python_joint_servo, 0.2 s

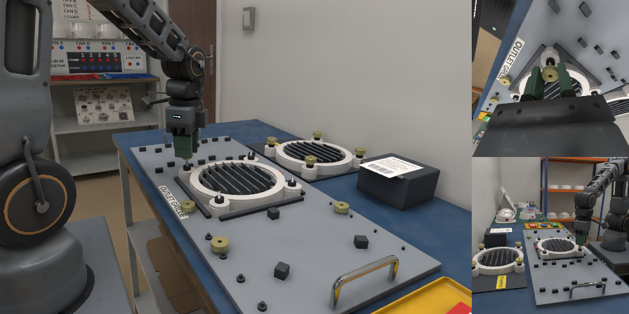R joints -31 4 121 0 55 -110, 364 184 886, 0 0 -100, 63 77 0, 26. Torso joints 361. Base. Camera 132 -475 1129, 45 82 -35, 88 -47 3
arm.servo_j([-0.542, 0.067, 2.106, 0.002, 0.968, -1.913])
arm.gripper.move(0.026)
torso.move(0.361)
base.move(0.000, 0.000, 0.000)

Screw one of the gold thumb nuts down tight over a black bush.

arm.servo_j([-0.540, 0.065, 2.106, 0.002, 0.970, -1.917])
arm.gripper.move(0.001)
